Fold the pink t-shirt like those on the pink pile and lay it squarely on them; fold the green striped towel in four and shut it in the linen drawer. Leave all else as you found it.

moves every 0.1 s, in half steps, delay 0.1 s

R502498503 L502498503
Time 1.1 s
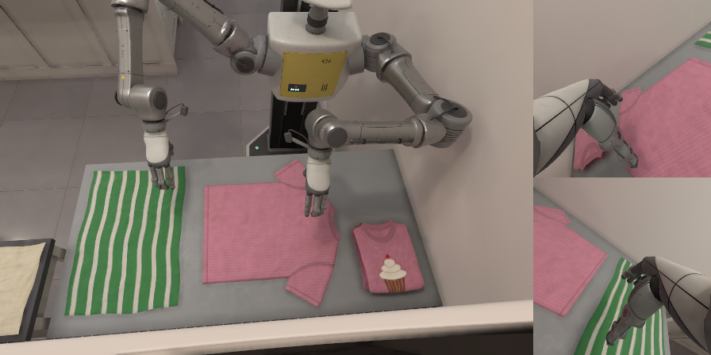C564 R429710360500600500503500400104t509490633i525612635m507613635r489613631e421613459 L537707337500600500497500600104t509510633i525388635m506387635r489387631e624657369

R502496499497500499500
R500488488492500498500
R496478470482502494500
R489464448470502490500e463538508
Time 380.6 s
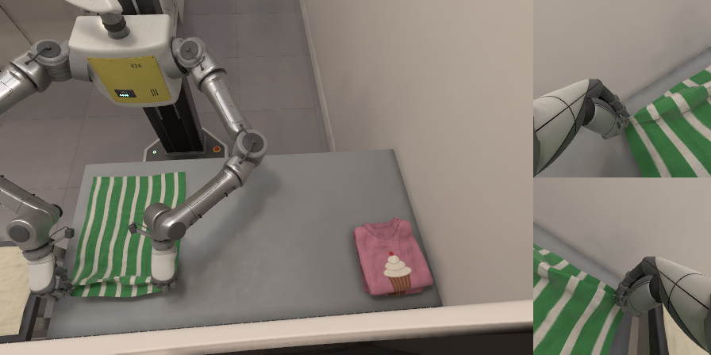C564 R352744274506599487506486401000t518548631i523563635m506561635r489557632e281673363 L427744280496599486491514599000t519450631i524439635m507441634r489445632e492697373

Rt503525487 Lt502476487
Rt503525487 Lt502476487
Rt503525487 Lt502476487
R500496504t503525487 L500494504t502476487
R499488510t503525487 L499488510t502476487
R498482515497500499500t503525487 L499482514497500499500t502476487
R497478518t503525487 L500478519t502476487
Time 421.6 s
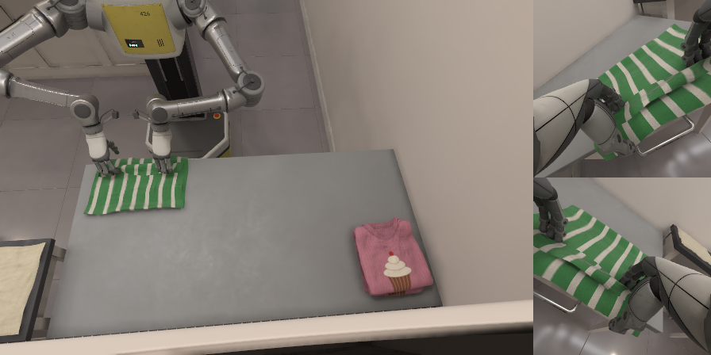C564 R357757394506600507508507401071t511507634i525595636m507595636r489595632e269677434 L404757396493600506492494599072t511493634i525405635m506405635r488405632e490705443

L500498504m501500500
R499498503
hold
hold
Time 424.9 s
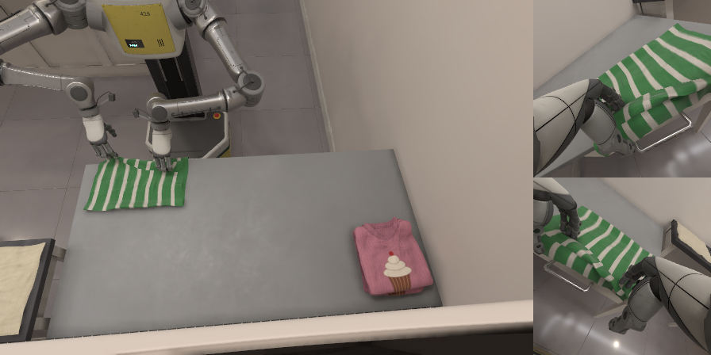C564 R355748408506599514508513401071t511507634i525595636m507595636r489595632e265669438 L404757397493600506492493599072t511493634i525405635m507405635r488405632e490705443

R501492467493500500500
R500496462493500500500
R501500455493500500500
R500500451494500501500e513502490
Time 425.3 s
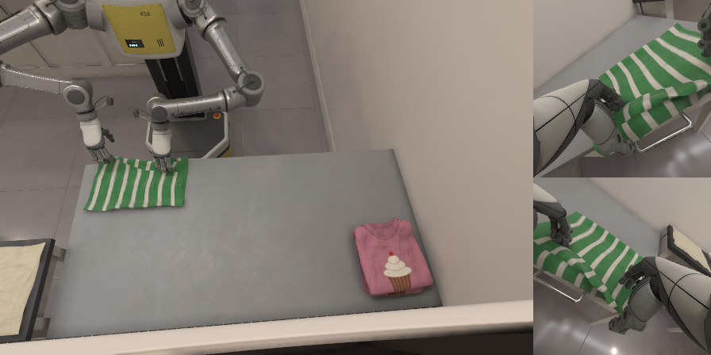C564 R355747400506599510508509401071t511507634i525595636m507595636r489595632e265669437 L404757397493600506492493599072t511493634i525405635m507405635r488405632e490705443

R500500446494500501500e514500489
R501500443493500500500e513504490
R501502443493500500500e514508489
R501502443493500500500
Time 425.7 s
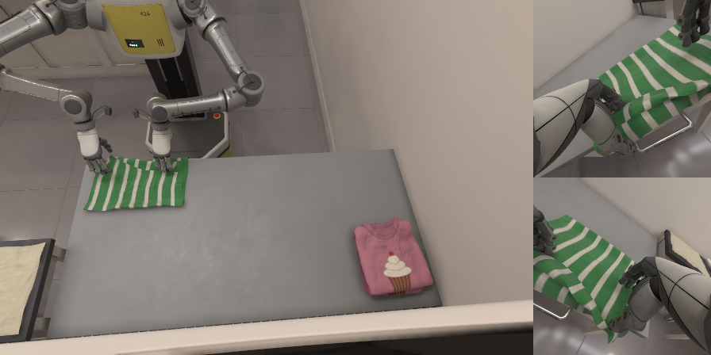C564 R355748388506600506508505400071t511507634i525595636m507595636r489595632e268669436 L404757397493600506492493599072t511493634i525405635m507405635r488405632e490705443

R500502446494500501500
R500502451494502501500 L501498502
R500504458493502500500 L502488499
R500506462 L503478498498500501500
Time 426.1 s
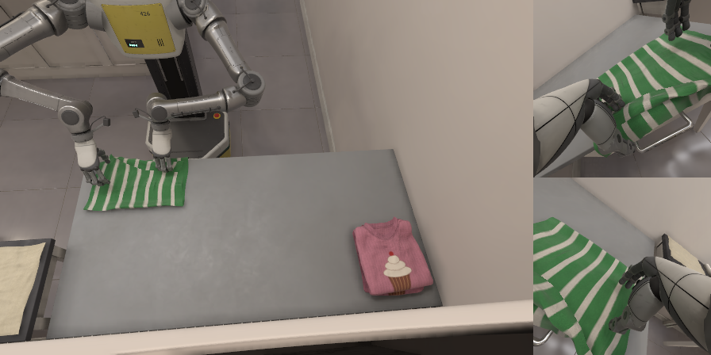C564 R355749377505600502507502400071t511507634i525595636m507595636r489595632e270671433 L404757397493600506492493599072t511493634i525405635m507405635r488405632e490705443

R499512468496500500500 L504474495
R499520475496500500500 L504476491497500499500
R499528479e509522492 L507484484497500499500
R500530481497500499500e509522492 L508492479497500499500
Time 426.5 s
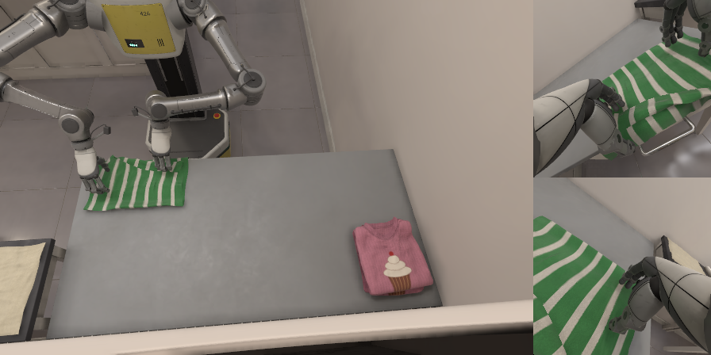C564 R355752370505600499507499400071t511507634i525595636m507595636r489595632e272674432 L405752395493600505492495600072t511493634i525405635m507405635r488405632e491702443

R501528486497500499500e514520492 L510498470496500500500
R501524490e506522494 L513498464495500499500
R500514496497500499500e505518497 L514496458
L514498454496500498500
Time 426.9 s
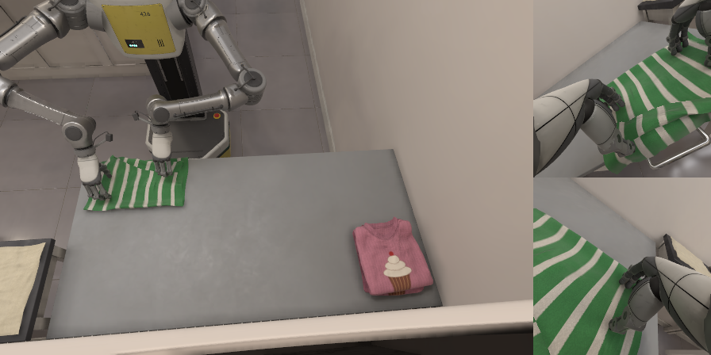C564 R355758367505600498508498400071t511507634i525595636m507595636r489595632e274678431 L407752388494600502492497600071t511493634i525405635m507405635r488405632e491701442

Rr500499500 L513496452e492502495
Rt500505500i499497500m500498500r500496500 L514500454495500499500
R500500500t500508500i499495500m500497500r500495500 L513498457
Rt500500499i499500500m500499500r500501500 L511498460
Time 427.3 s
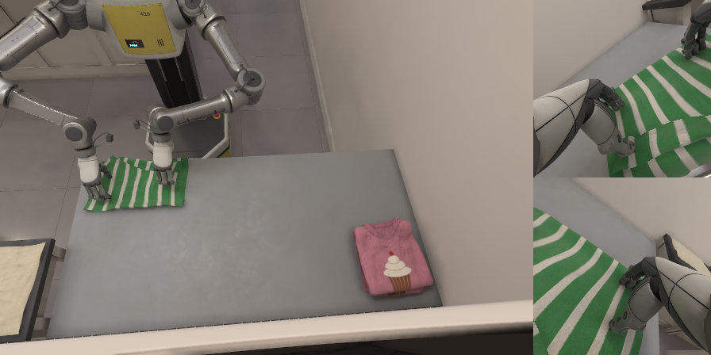C564 R355758367505600498507498400069t512508634i525593636m507594636r489592632e274679431 L410752378495600500492499600071t511493634i525405635m507405635r488404632e490701442

Rt500505500i500498500m500498500r500499500 L509502469497500499500
Rt500504500i500498500m500497500r500496500 L506508475496500500500
Rt500503500r500494500 L505518481
Rr500495500 L506524482497500499500
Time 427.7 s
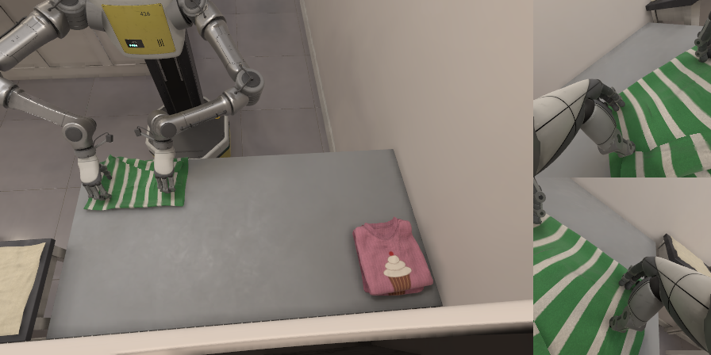C564 R355758367505600498507498400064t512511634i524590636m507591636r489589632e274679431 L412753372495600499492501600071t511493634i525405635m507405635r488405632e489701441

Rt500502500m500498500r500496500 L506524487497500499500
L504520491
Rt500502500 L502512496
hold
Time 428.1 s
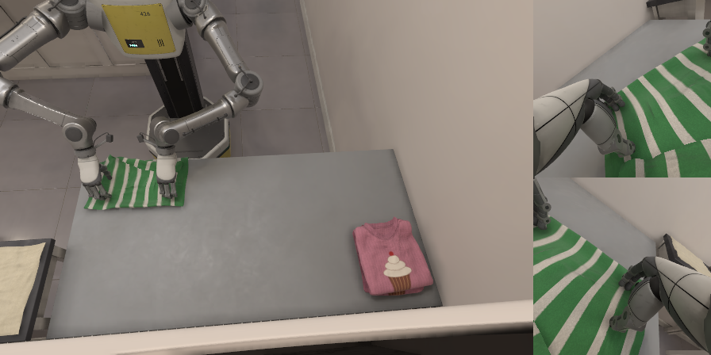C564 R355758367505600498507498400062t512511634i524590636m507590636r489585632e274679431 L412758369495600497493502600072t511493634i525405635m507405635r488405632e489703441

hold
Ri501499500
Rt500501500
R501502502r500501500 L500502500
Rr500504500 L501504502
R500502507i500501500m500500499r500506500 L500504507
R500502512 L500504512
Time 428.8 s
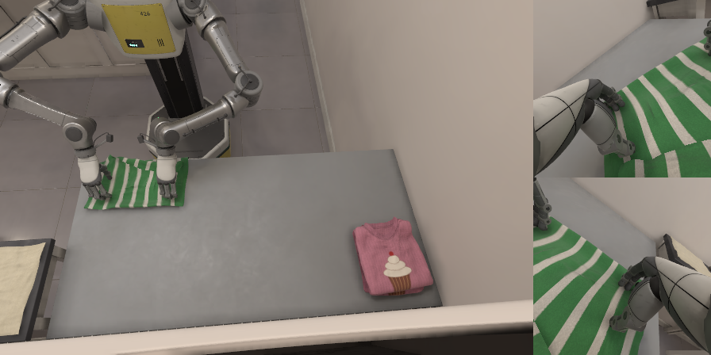C564 R355758367505600498508497400062t512511634i525589636m507589636r489587632e274679431 L412758369495600498492502600072t511493634i525405635m507405635r488405632e488703441

R500502516 L499504517
R500502519 L499504522
R499502522m500500501 L500504523
R498502524 L500504523t500502500
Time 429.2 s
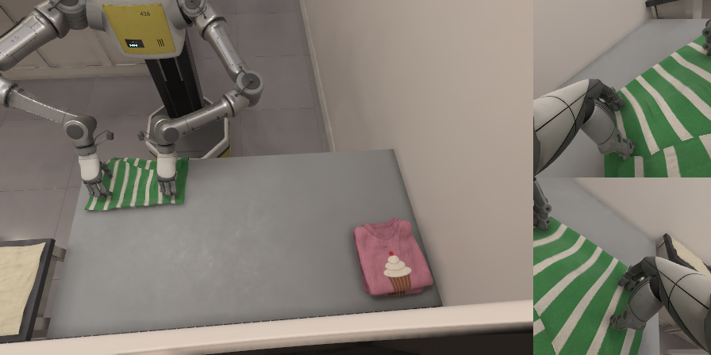C564 R355758369505600498507497400059t513514634i525590636m507589635r489590632e273679431 L412758372495600498492502600070t512491634i525405635m507405635r488405632e489703442

R498502524t500497501 L499504526t500503500
R498502524e497496502 L498504527
R498502524e494498501 L498504527
R498504524t499496500 L498504527t499503500
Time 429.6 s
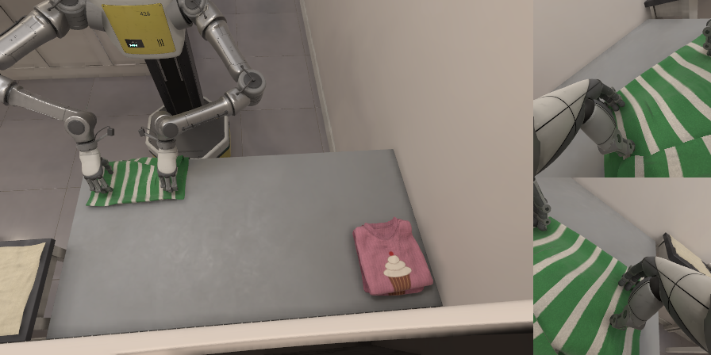C564 R355758374506600498507497400060t512514634i525590636m507589636r489590632e271679432 L412758376495600498492502600070t512491634i525405635m507405635r488405632e491704443

R497504523 L498504524t499504500
R499504522 L499504522
R500504519t499496500 L500504519
R500504516 L501504518
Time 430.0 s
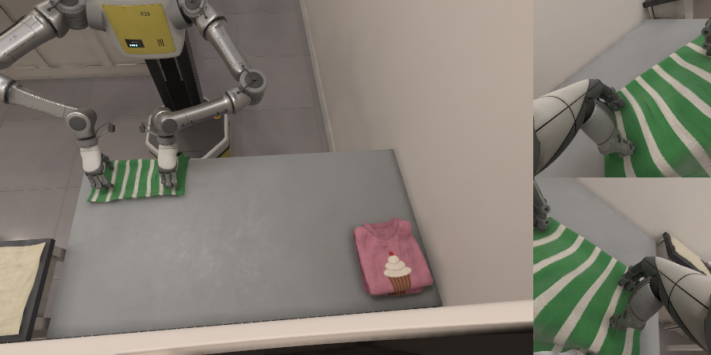C564 R355758378506600498507497400061t512513634i525590636m507589636r489590632e270679433 L412758380495600498492502600072t511493634i525405635m507405635r488405632e492704444

R499504510 L500504512
hold
Rt500497500
Rt500497499
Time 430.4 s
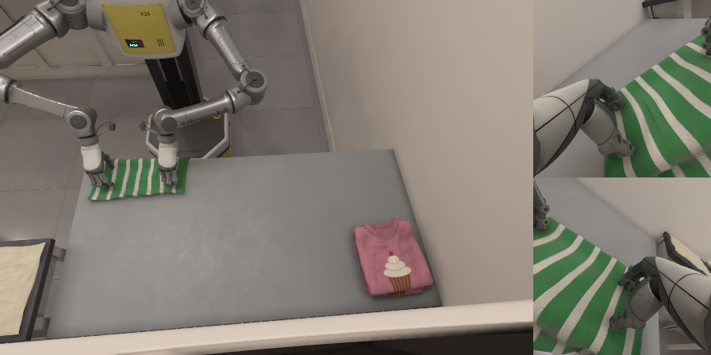C564 R354758379506600498507498400061t512512634i525590636m507589636r489590632e269679434 L412758382495600498492502600072t511494634i525405635m507405635r488405632e493704444

Lm499500500
Lt500501500
hold
Rm499501500
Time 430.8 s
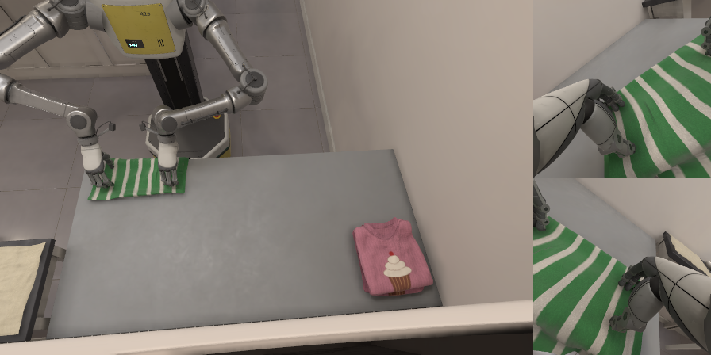C564 R354758379506600498507497400062t512511633i525590636m507589636r489590632e269679434 L412758382495600498492502600072t511494634i525405635m506405635r488405632e493704444

hold
Rt500498501
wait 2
R499502498 L501504497t500501500m501500500
R500502493m501500500 L502504492t500500501
R501504486 L501504486t500499500
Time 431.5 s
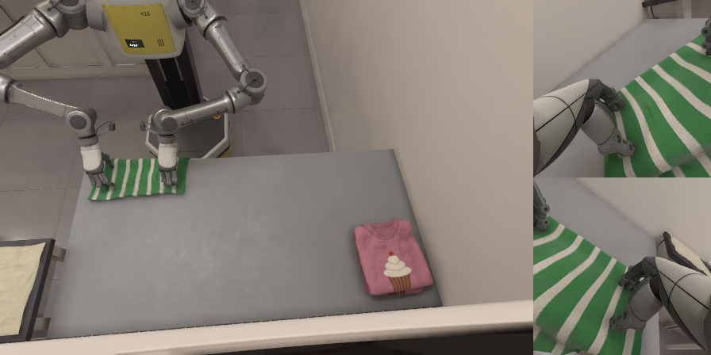C564 R354758379506600498507498400063t512511634i525590636m506590635r489590632e270679434 L412758381495600498493502600073t511495634i525405635m507406635r488405632e493704444

R501502483r500499500 L501502483
R501502478t500507500i499497500m500499500r500496500 L502504480t500497500i500503500m500501500r500502500
R503502477t501513500i499494500m500497500r500494500 L503502477t500491500i500506500m499503500r500506500e492510498
R502502476t501519498i499492499m500496499 L503502475t501488500i500508500m499504500r500508500
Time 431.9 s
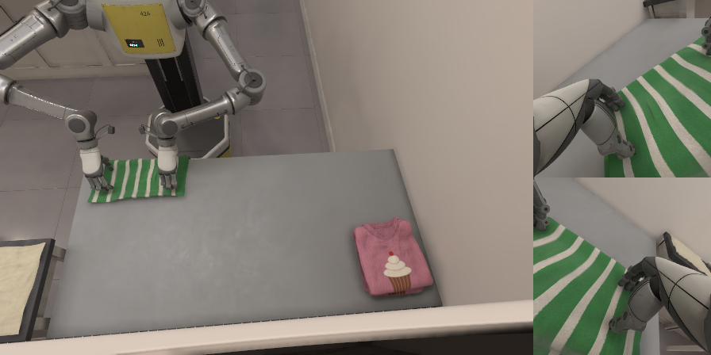C564 R355758375505600498507498400063t512509634i525588636m507588635r489588632e271679433 L412758378495600498492502600073t511496634i525407635m507407635r488406632e492703443

R502502476t501515499m500496499r500496500 L502502473t500491500r500507500
R501502474t500508499i500496499m500495499r500494500 L501504471t500494500i500504500m500503500r500506500
R501502471t500502500m500496500r500494500e513498490 L501504471t500496500m500503500r500505500
R503502470t499500500i501498500r500494500 L503502470t500497500r500504500
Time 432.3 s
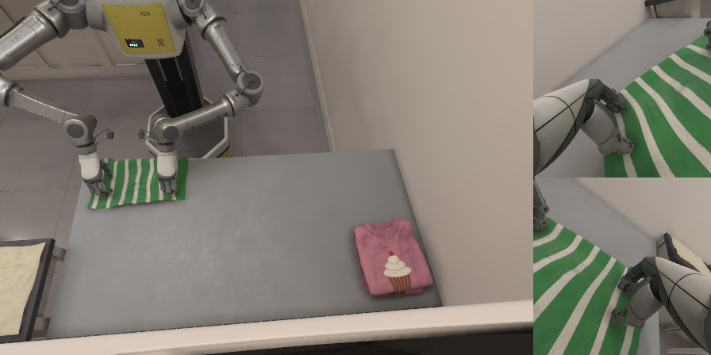C564 R355758370505600498507498400042t514523633i524581635m507583634r489581632e273679432 L412758372495600498493501600061t512490634i525414635m506412635r489415632e490704442

R503502470t499492501i501506501m500504501r500507500 L505502469m500502500r500503500
R502502468t498488501i500510501m500508501r500512500 L504504467
R500502469t498488501 L502502468r500502500
R500502469t499492500i500504500 L502502468
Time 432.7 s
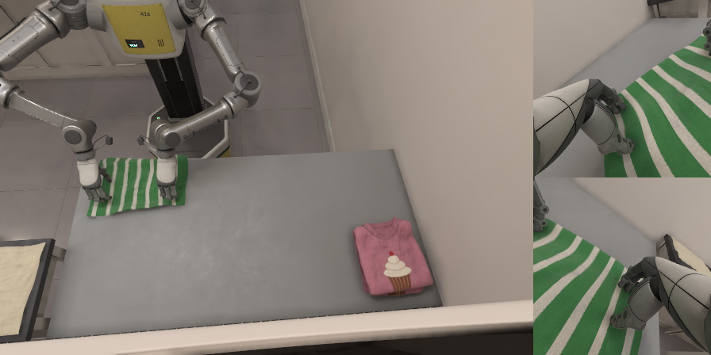C564 R356758363506600498508498400059t512512634i525588635m507587635r489588632e275679430 L413758366495600498492501600059t512490634i525414635m506414635r489418632e487704441

R500502469m500502500 L504502467
R502502468t500501500m500502500 L502502468t500498500
R503502470t501504500m500503500 L502502468
R502502473t501505500 L501502471
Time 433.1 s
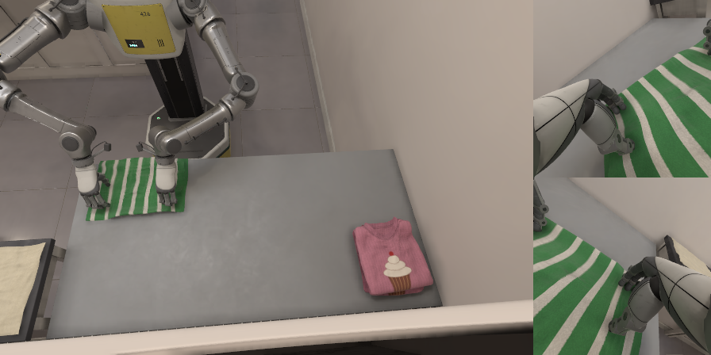C564 R356758357505600498507498400068t511505634i525590635m507589635r489590632e278679428 L413758359495600498493501600059t512490634i525414635m506414635r489419632e485703439

R502502476t501507500 L502502473
R502502476t501507500e517500490 L503502475
R502502476t501507500 L502502476
R501502478t501507500m499501501 L501502478
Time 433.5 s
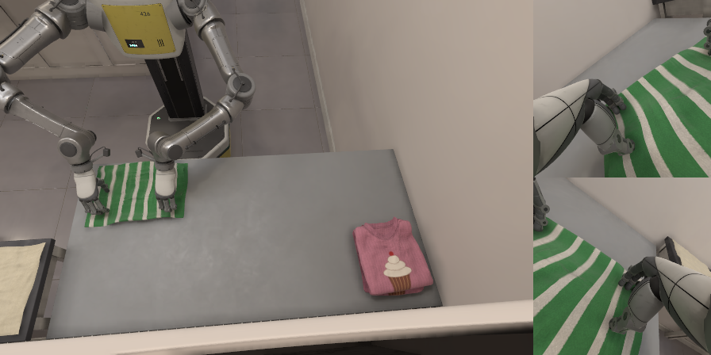C564 R356758352505600498507498400065t512509634i525590635m507591635r489590632e281679427 L414758354495600498493501600060t512490634i525414635m506414635r489419632e482703437

R500502481m499500500 L502502480
R501502483t501505500 L503502482
R501502486m500499500 L502502485
R501502490 L501502490
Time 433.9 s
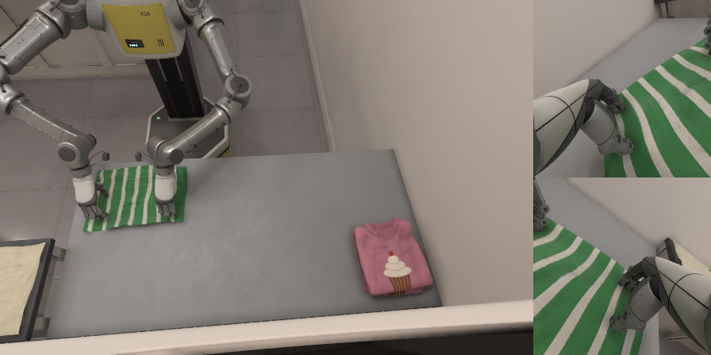C564 R356758348505600498507498400061t512513634i525590635m506590635r489590632e284679426 L414758350495600498492501600060t512490634i525414635m506414635r489419632e479702436

hold
Rm501500500
hold
R501500502
R501492502 L498492501i500499500r500498500
R501482502t500502501 L498478501i500498500m500498500r500494500
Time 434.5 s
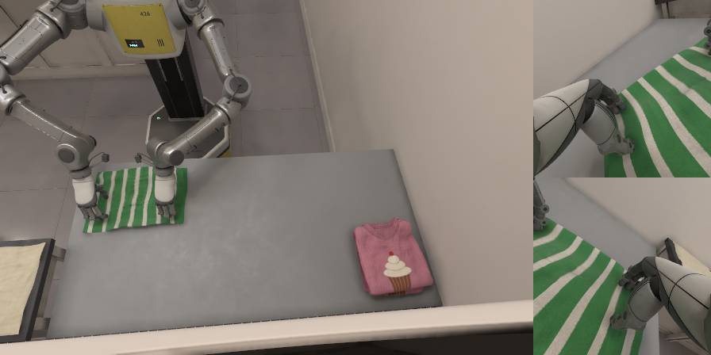C564 R356758347505600498507498400060t513513634i525590635m507589635r489590632e284679425 L414758349495600498493502600060t512490634i525414635m506414635r489419632e479702436

R501472502t500500501 L499464503t500499500i500495500m500495500r500490500
R499466503t500498500i500499500m500499500r500499500 L502456503t500499500i500497500m500497500r500493500
R500464504 L502452503t500501500i500497500m500497500r500495500
R502466503t500500499 L505450501i500499500e501484497
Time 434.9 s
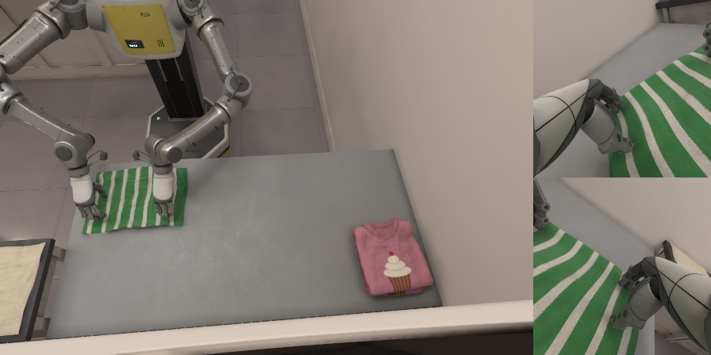C564 R356754347506600498508497400059t513514634i525589635m507589635r489590632e283676426 L414753349495600497492502600061t512488634i525411635m506411635r489411632e479699435

R506466506498500501500t500503500i500499500r500499500 L511448503t500502500i500498500m500498500r500497500e503484498
R510466513t500508500i500496500m500498500r500497500 L518448503t500501500i500499500r500499500
R516466518496500500500t500501500i500497500m500497500 L524444504503500501500t500502500i500498500m500498500r500498500
R521466522494500501500t500503500i500497500m500498500r500497500e506482499 L531446505t500501500r500500499
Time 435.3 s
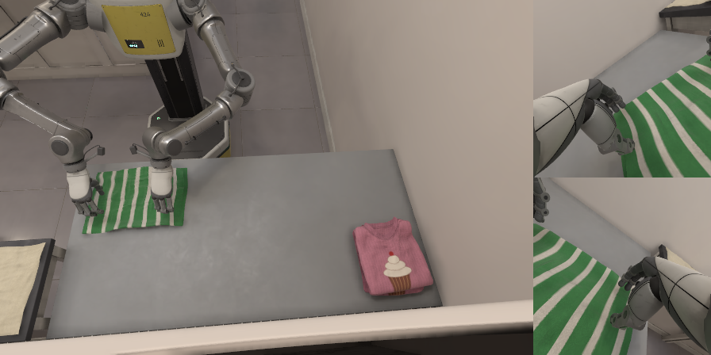C564 R357747348505600497508497400055t513517634i525588635m507588635r489588632e283673426 L416743349495600497492502600064t512489634i525409635m506409635r488408632e481695435

R526470527493500500500t500498500m500498500 L536448506504500500500t500502500i500498500r500498500
R528472530493500500500t500500501 L543450505504500500500t500501500i500499500r500499500
R529476532493500500500t500501500i500499500r500498500 L545454505504500500500t500502500i500499500m500499500r500498500
R531478532491500501500t500506500i500496500m500499500r500497500 L547458504504500500500t500501500
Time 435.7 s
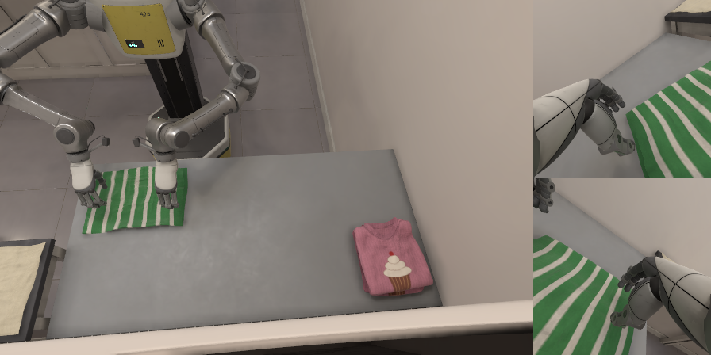C564 R362741352505600492507491401051t513518634i525585635m507586635r489585632e283670427 L423732349495600500492500600068t512491634i525407635m506407635r488406632e486689437

R532482534491500501500t500501500i500498500m500497500 L545462505505500501500t500501500i500499500m500498500
R532486534491500501500t500504500i500498500m500498500 L544466506
R528490530493500500500t500499500m500497500 L541472506503500501500t500501500i500499500
R526492527494500501500 L535478504504500500500m500500501
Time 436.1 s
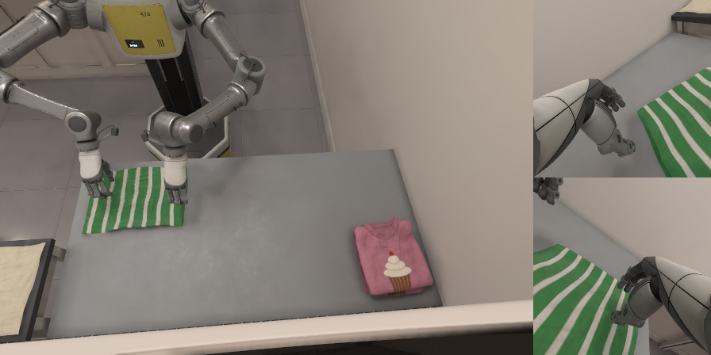C564 R368738358505599486507485401046t514521634i525582635m507583635r489583632e284669426 L432725350494600503492497600070t512492634i525406635m506406635r488405631e491684440

R515496517m500499500 L523486503
R505498509
hold
hold
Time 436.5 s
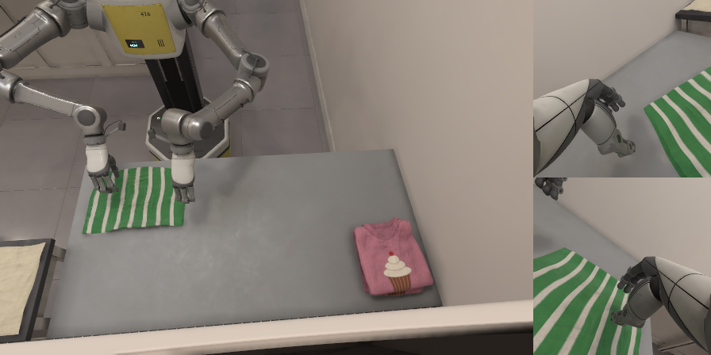C564 R372737362504598483507482402045t514520634i525582635m507582635r489583632e285670425 L438722351494600505492494600071t512493634i525406635m506406636r488405631e493683441

hold
hold
B497500500
B487500500
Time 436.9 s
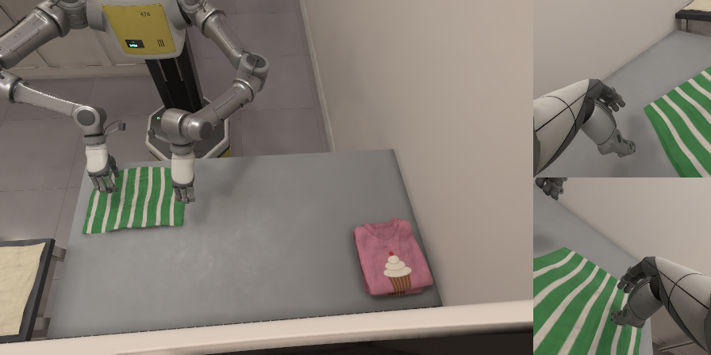C564 R372737362504598483507483402045t514520634i525582635m507582635r489583632e285670425 L437722351494600505492494600071t512493634i525406635m506406636r488405631e493683441

R499496503 B473500500
Re502498499 B458500500
B447500500
B439500500
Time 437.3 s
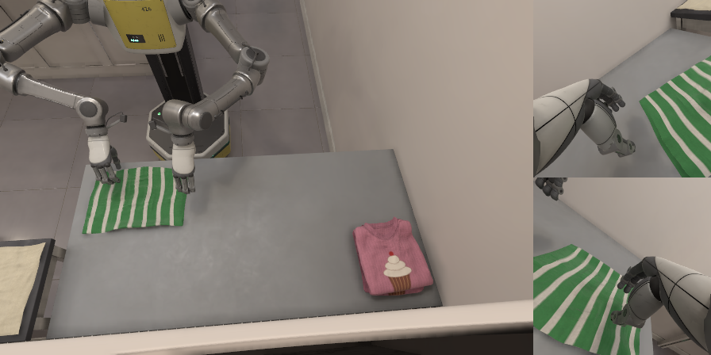C564 R371737373504598483507483402045t514520634i525582635m507582635r489583632e285669435 L437722362494600505492494600071t512493634i525406635m506406636r488405631e493683451

B437500501
B440500501
B447500500
B459500500
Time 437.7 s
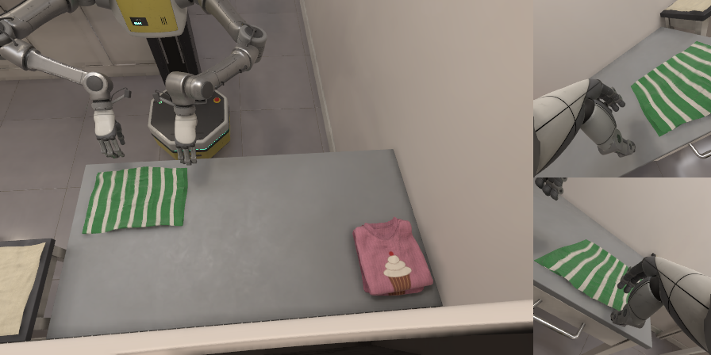C564 R370736399504598483508482402045t514520634i525582635m507582635r489583632e283669460 L435721388494600505492495600071t512493634i525406635m506406636r488405631e491683475

B473500500
B488500500
hold
hold
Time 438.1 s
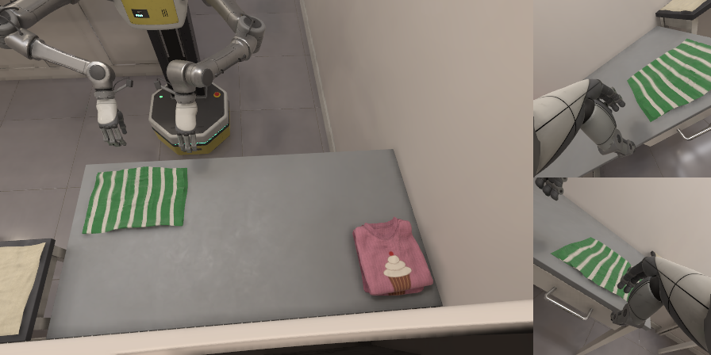C564 R369736409504598483507482402045t514520634i525582635m507582635r489583632e283670472 L434722398494600505492495600071t512493634i525406635m506406636r488405631e490683487

hold
hold
hold
hold
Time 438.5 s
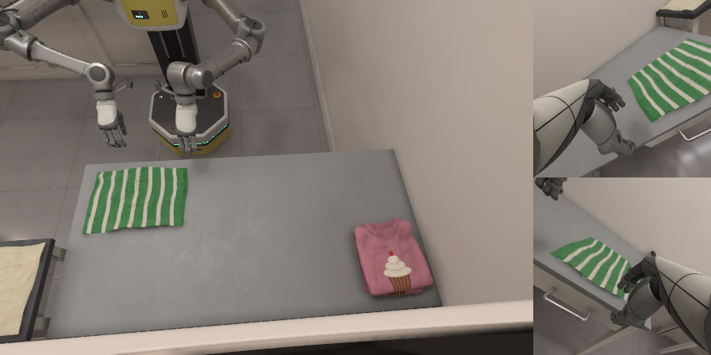C564 R369737408504598483507483402045t514520634i525582635m507582635r489583632e283669472 L435722397494600505492495600071t512493634i525406635m506406636r488405631e490683487

hold
hold
hold
hold
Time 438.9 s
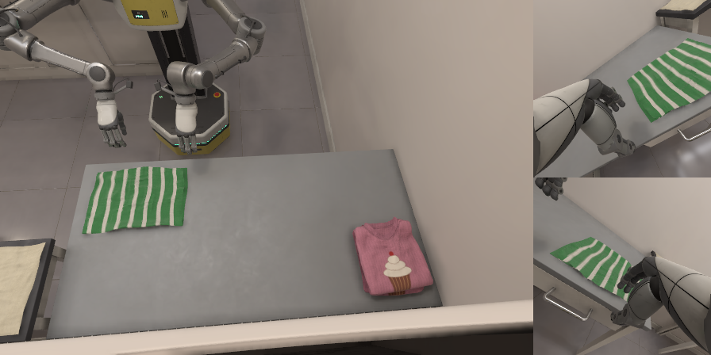C564 R369737408504598483507483402045t514520634i525582635m507582635r489583632e283669472 L435722397494600505492494600071t512493634i525406635m506406636r488405631e490683487

R504504507497500499500r500499500
R509512511493500500500t500501500
R514520515491500501500i500499500m500499500
R514522515491500501500i500498500r500499500
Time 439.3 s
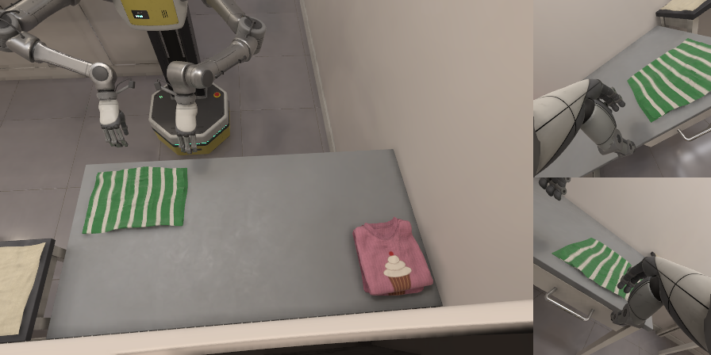C564 R370738409504598480507480402045t514520634i525582635m507582635r489582632e283671472 L435722397494600505492494600071t512493634i525406635m506406636r488405631e490683488

R517526516491500501500t500504499i500497500
R518528517490502499500t500502500i500498500m500499500r500498500
R520530518488502500500t500503500i500498500
R522534517487500501500t500507499i500496499m500498499r500498500e524538490 Le493502497
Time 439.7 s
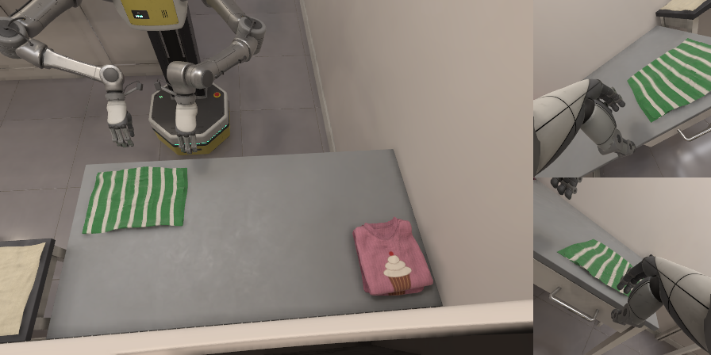C564 R374744412504596474507473404040t514523634i525579635m507580635r489580632e285677470 L435722397494600505492494600071t512493634i525406635m506406636r488405631e490683487

R523534514486500499500t500499500i500499500m499500500e525538492
R524536513486500499500t500499500m500499500r500498500
R523540511486500499500t499500500i500500501m500500501
R525538510486500499500t500507499i500497499m500499500r500498500
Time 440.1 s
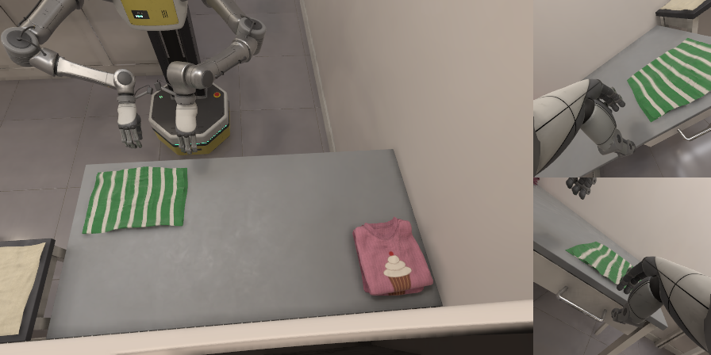C564 R379751414504593464507464407038t514524634i525577635m506579635r489578632e290685469 L435722397494600505492494600071t512493634i525406635m506406636r488405631e490683487

R525540510486500499500t500501500i500499500m500498500
R526540508484502500500t500501500i500498500m500499500e537546496
R528540504483502499500t500504500i500496500m500498500r500499500e545546496
R532538502481500500500t500499500i500499500m500498500r500499500
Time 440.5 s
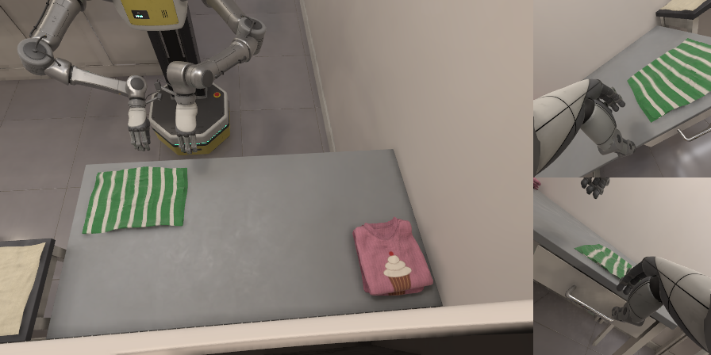C564 R384759415504589454506454411033t515527634i525575635m506578635r489577632e296695468 L435722397494600505492494600071t512493634i525406635m506406636r488405631e490683487

R533538501481500500500t500501500i500499500m500499500
R531538500483500499500t500498500i500501500m500499500r500498500
R525536499486500499500t500501500i500499500
R520534497488500500500t500505499i500497499m500499499e534534505
